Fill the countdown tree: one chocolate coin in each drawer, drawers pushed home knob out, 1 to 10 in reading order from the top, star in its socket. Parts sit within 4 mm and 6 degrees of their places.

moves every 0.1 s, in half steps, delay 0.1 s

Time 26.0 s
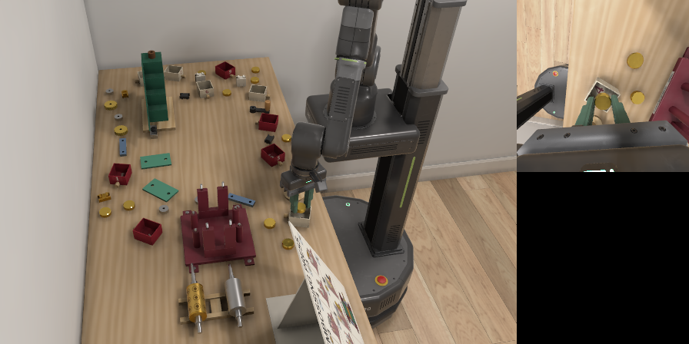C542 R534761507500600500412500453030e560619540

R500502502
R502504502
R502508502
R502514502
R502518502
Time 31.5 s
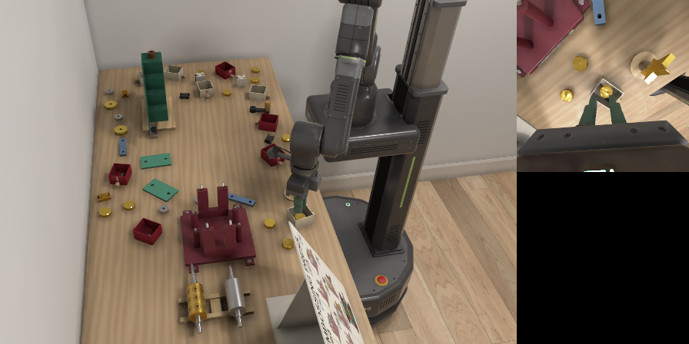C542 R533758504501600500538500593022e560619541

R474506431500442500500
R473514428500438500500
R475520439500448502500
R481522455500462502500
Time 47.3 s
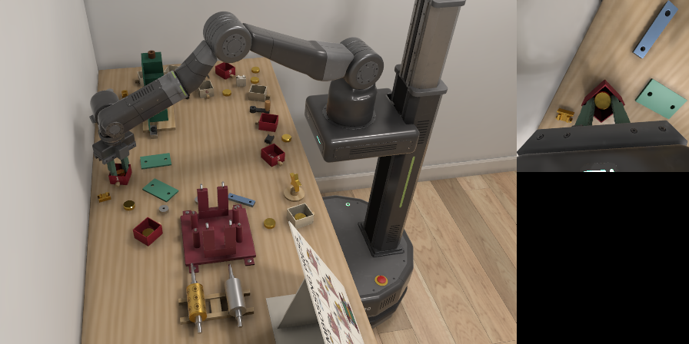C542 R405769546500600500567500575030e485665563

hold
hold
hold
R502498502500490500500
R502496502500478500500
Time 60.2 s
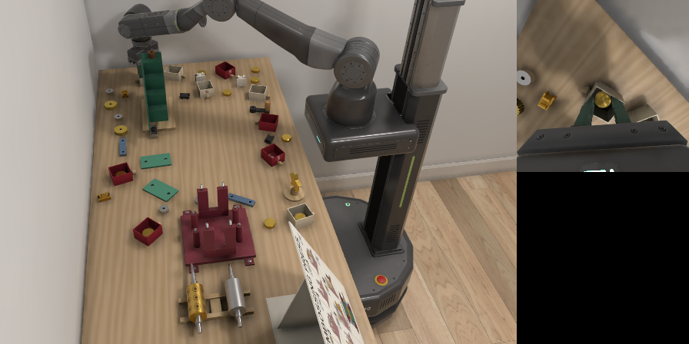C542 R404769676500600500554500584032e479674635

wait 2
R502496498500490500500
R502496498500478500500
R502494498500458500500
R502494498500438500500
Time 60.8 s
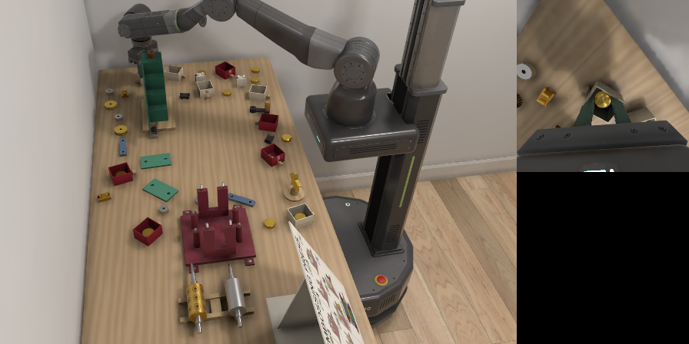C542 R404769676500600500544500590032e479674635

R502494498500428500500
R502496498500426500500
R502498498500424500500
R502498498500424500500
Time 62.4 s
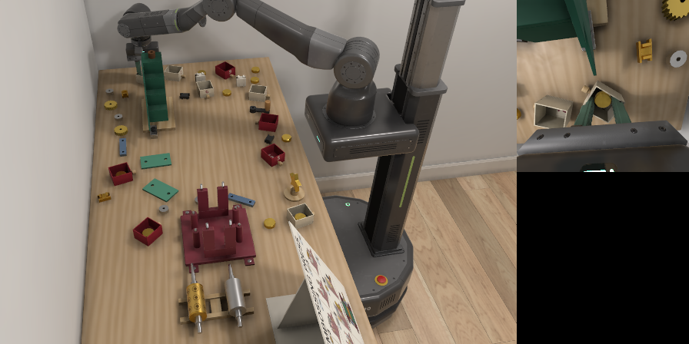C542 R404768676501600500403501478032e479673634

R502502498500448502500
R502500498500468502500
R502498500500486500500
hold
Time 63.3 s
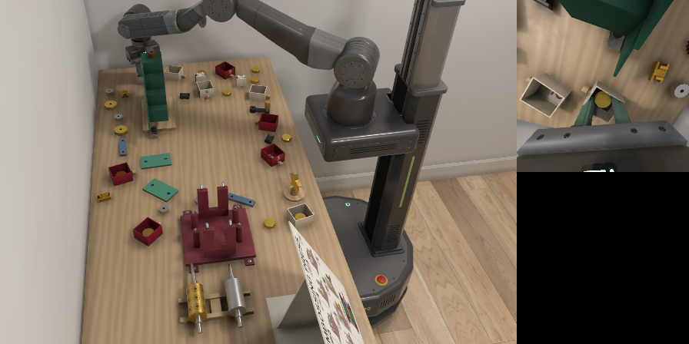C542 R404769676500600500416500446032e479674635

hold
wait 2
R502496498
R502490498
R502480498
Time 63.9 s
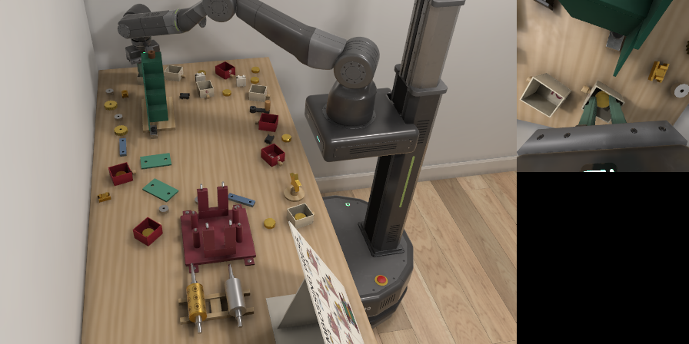C542 R404769676501600500416500446022e479674635

R502464498
R506448499500502500500
R522448503500514500500
R543456508500528500524
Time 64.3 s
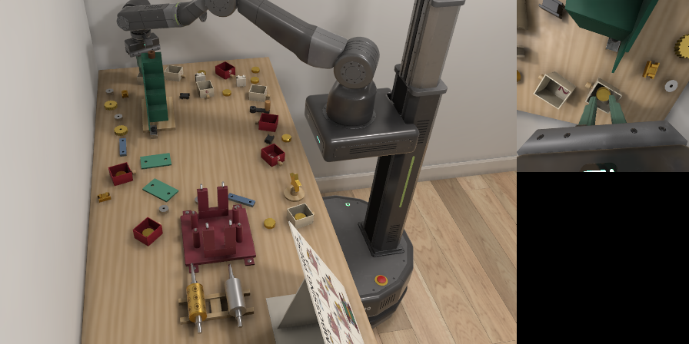C542 R405761676500600500415500448022e480670634

R575472512500548500500
R599486518500564500500
R610496522500572500500
R613502525500576500500
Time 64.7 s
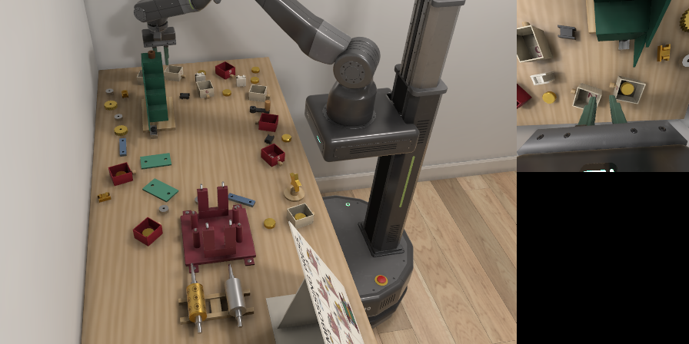C542 R422756680500600499401500485035e489654636

R612510529500576500500
R608514532500574498500
R590520530500564498500
R571524524500548498500
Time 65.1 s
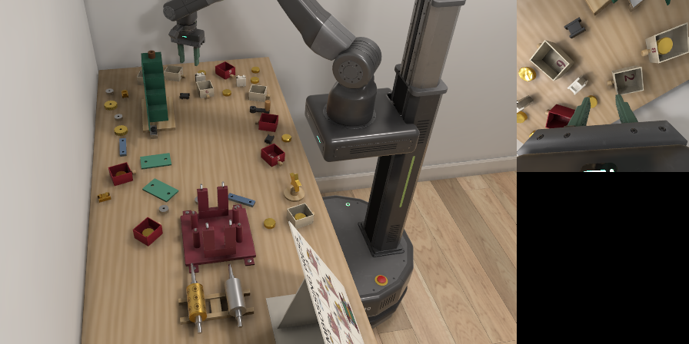C542 R445759686500600500408500540046e499641640

R542522513500528500500
R520514504502514500500
R508506500
R502500498
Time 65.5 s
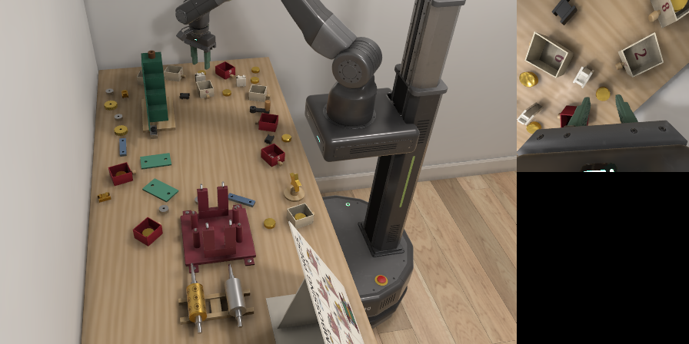C542 R453763689500600500418500557046e502640644

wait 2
R500506498
R500516498
R500528498
R500534498
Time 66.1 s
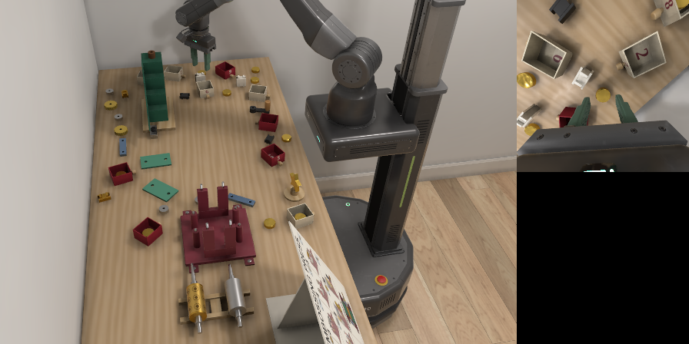C542 R453765689500600500418500557046e501641644

R502528498
R502514498
hold
R502500498
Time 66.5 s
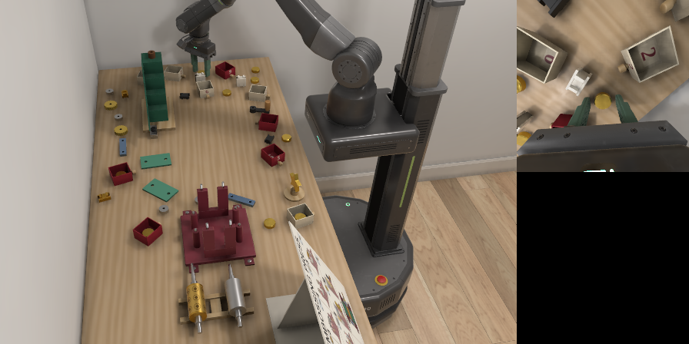C542 R453771689500600500418500557046e499645645

R502498498500500500482
hold
R500498498
hold
hold
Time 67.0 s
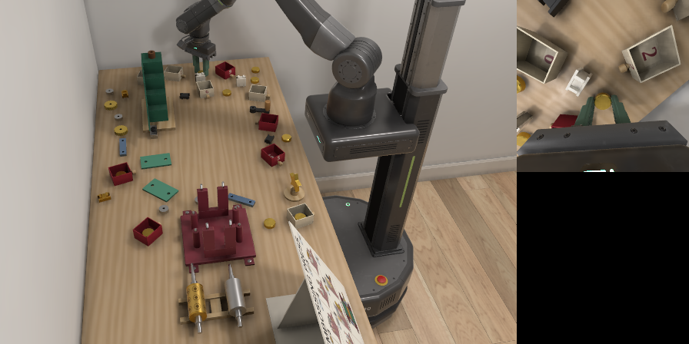C542 R453771689500600500418500557031e499645645

hold
R500490498500500500497
R497478497500502500500
R480456496500508500500
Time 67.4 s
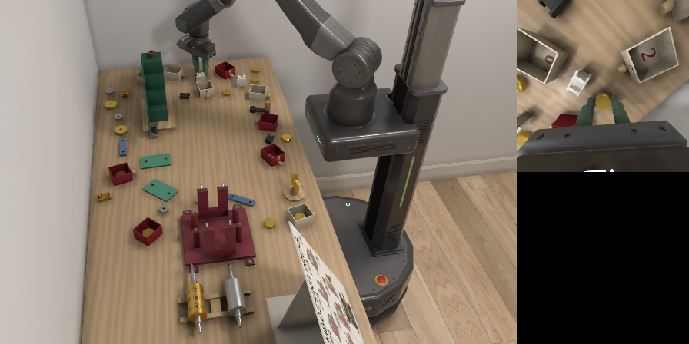C542 R452770689500600500418500557030e499645645

R459442493500514500500
R431442487500520500500
R414454483500526500500
R414480483500524500500
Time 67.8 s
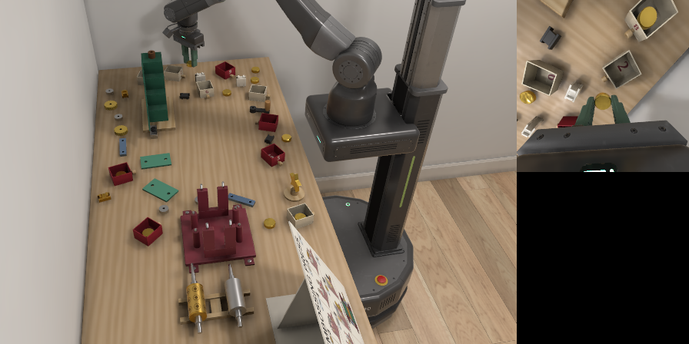C542 R441759687500600500425500566030e499643642

R429506486500520500500
R459516491500512502500
R485512495
R498504498500502502500
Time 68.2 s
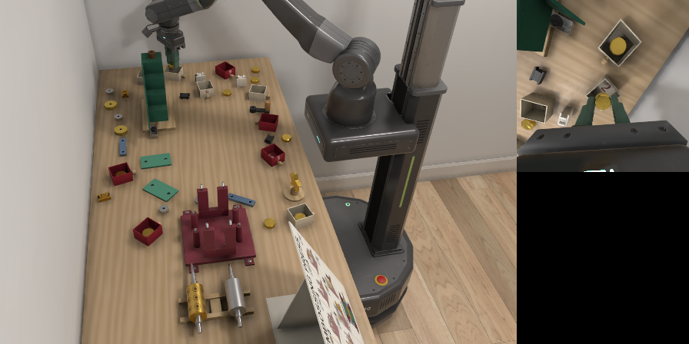C542 R428760685500600500434500575030e492651639

hold
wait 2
R502500498
R502504498
R502508498
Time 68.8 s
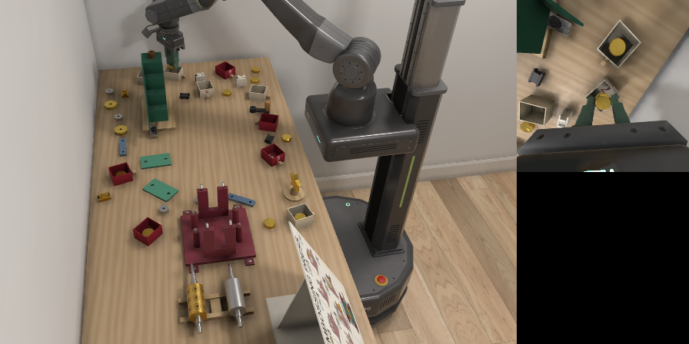C542 R428761685500600500434500576030e491652640

R502512498
R502514498
R502516498
R502520498
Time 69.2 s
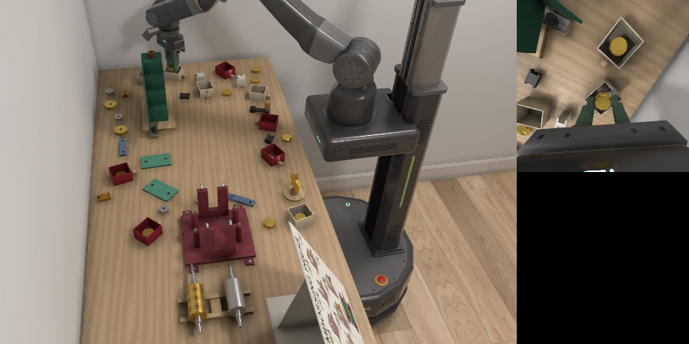C542 R428764685500600500434500576030e491653640

R502522498
R500516498
R500508498502500500504
hold
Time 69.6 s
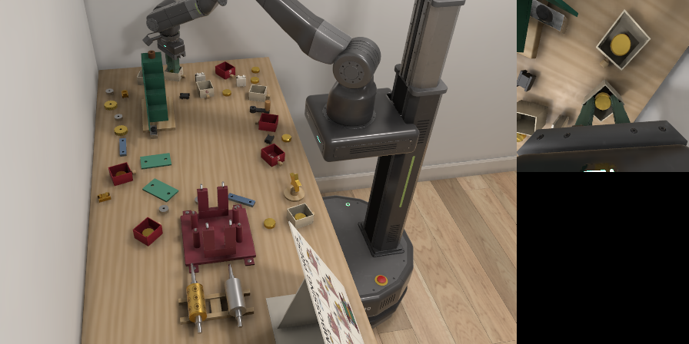C542 R428768685500600500434500576030e489656640

R502500498
hold
hold
hold
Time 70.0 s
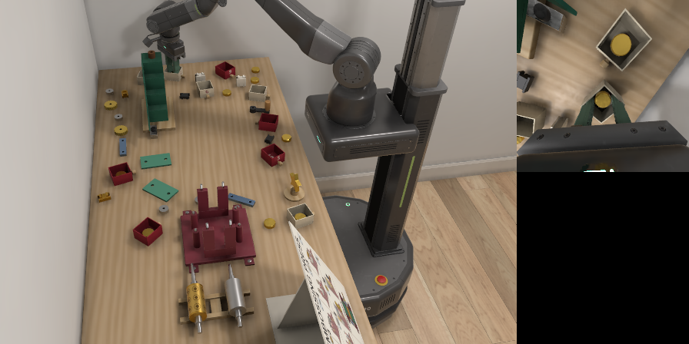C542 R428769684500600500434500576032e489656640

hold
hold
R502498498500500500490
hold
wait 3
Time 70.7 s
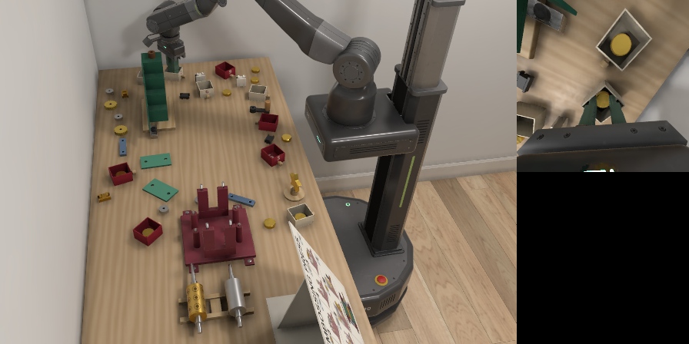C542 R428769685500600500434500576022e489656640

hold
R502494498
R502486498
R502472498
R502454498
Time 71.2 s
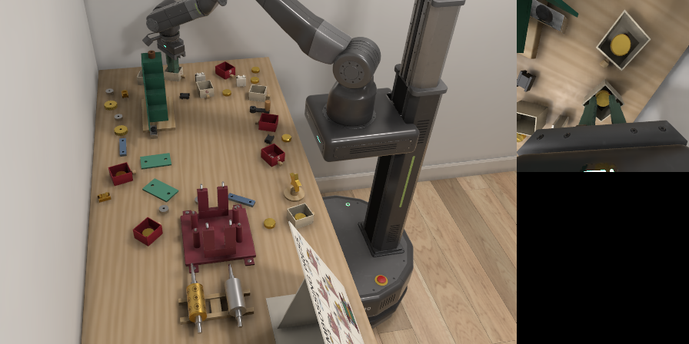C542 R428767684500600500434500576022e489655640

R514446493
R533450483
R558464468500500500524
R586480453
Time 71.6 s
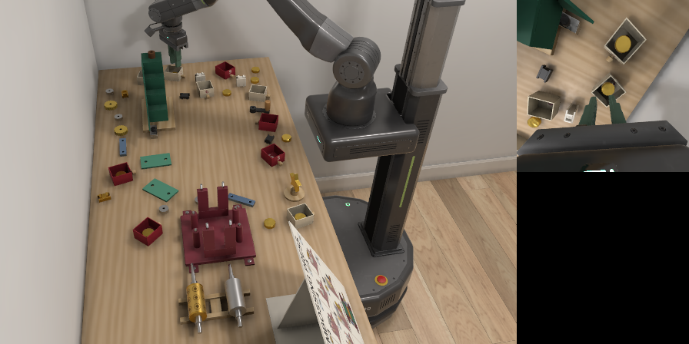C542 R432757682500600500434500576022e494647638

R605496443
R612506439
R616510440
R616512440
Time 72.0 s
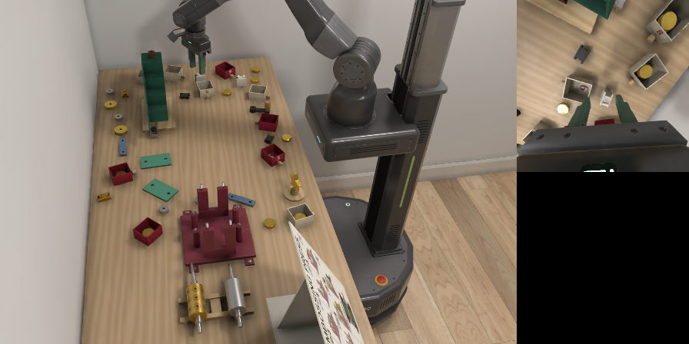C542 R455757670500600500434499576046e504632632

R605514443
R588520452
R560520468
R533518483
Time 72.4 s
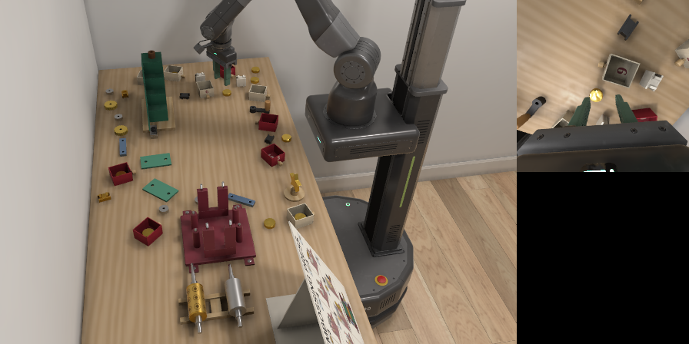C542 R476761659500600500434500576046e512624628

R512510492
R505504497
hold
hold
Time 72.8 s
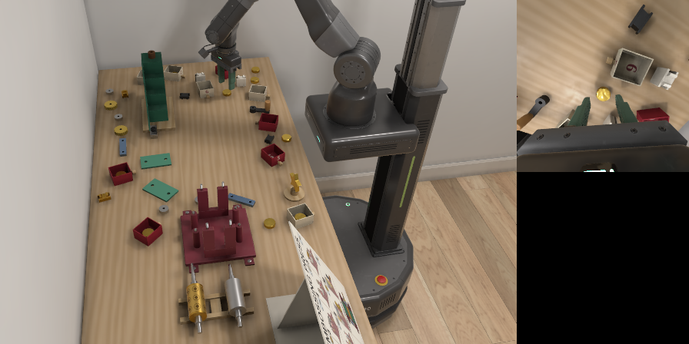C542 R478763658500600500434500576046e511624628

hold
R502506498
R502518498
R500528500
R500534500
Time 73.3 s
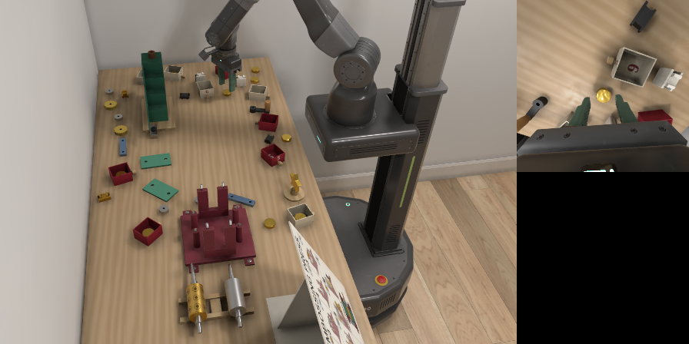C542 R478766658500600500434500576046e510625628

R502526498
R502516498
hold
hold
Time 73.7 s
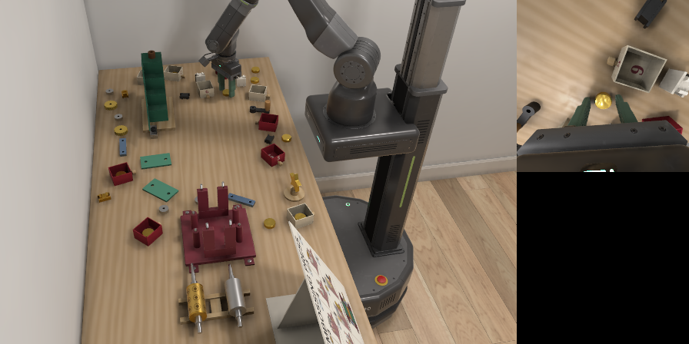C542 R478771658500600500434500576046e506629630

R500498498500500500482
hold
hold
hold
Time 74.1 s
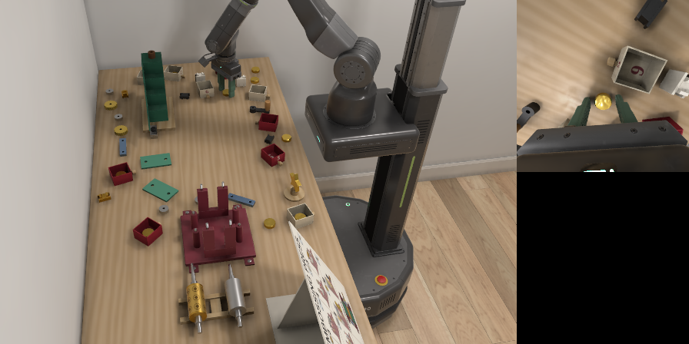C542 R478771658500600500434500576046e506629630

hold
hold
hold
R502498500500500500497
hold
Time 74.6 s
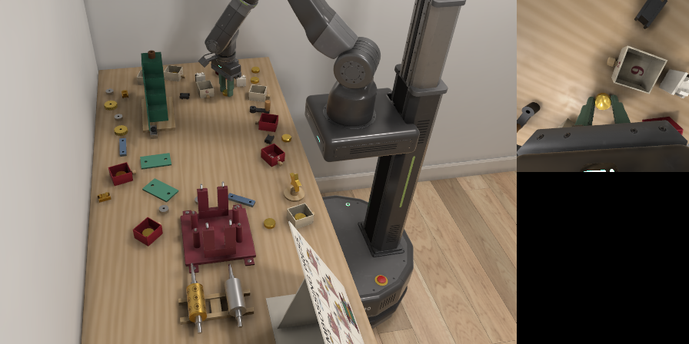C542 R478771658500600500434500576030e506629630

R502498498
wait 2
R502492498
R498480500500498500500
R487460501500494500500
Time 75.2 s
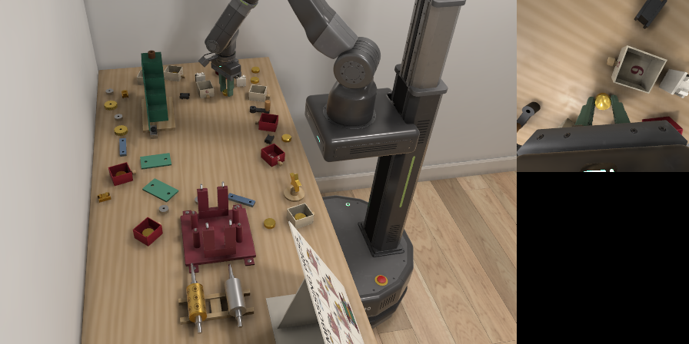C542 R478771658500600500434500576030e506629630

R471446502500488500500
R449444501500478500500
R432452501500472502500
R432478501500476502500
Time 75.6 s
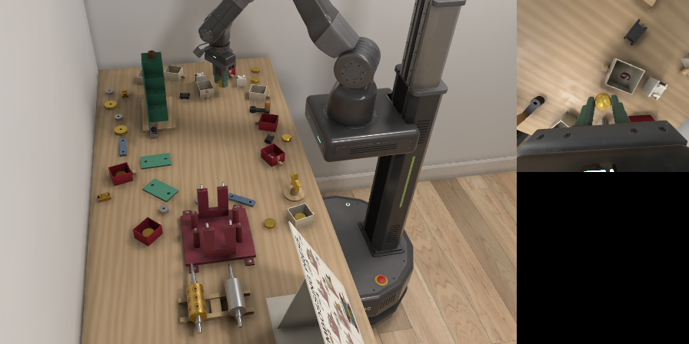C542 R471761659501600500427500569030e510625627

R444504502500482500500
R467514501500488500500
R488510499
R500504498
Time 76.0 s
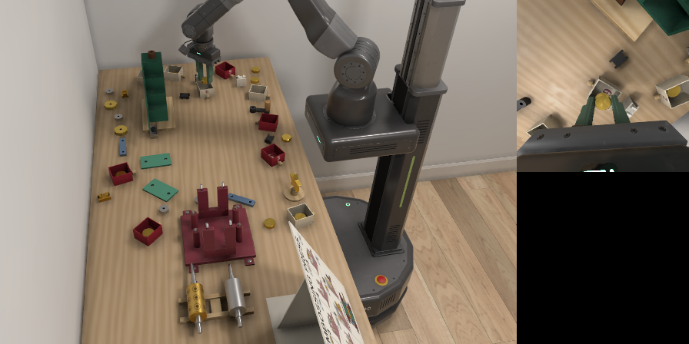C542 R459760659501600500418501558030e506628626

hold
hold
hold
R502500498
R502504498
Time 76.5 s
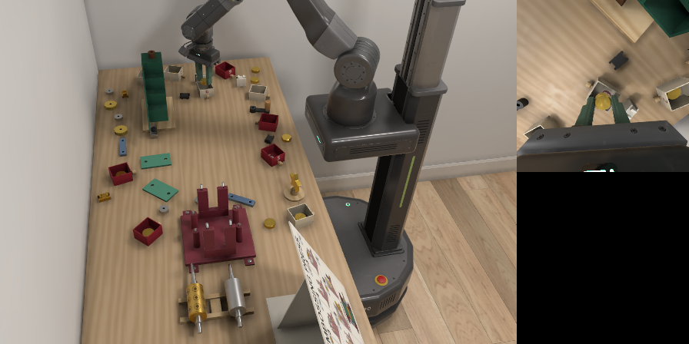C542 R459761659500600500418500557030e505629627

R502508498
R502512500502500500500
R502514500
R502516498
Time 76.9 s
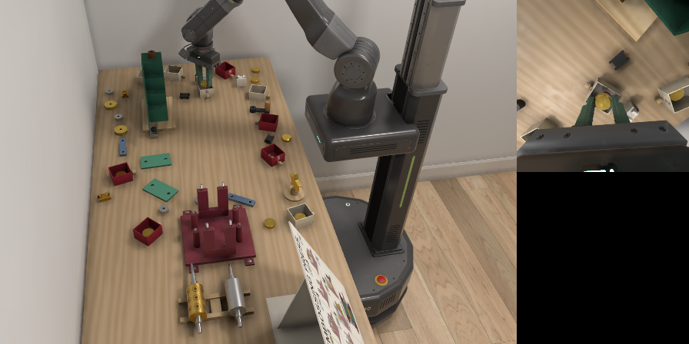C542 R459763659500600500418500557030e504630627

R502520498
R502524498
R500522498
R500508498500500500505
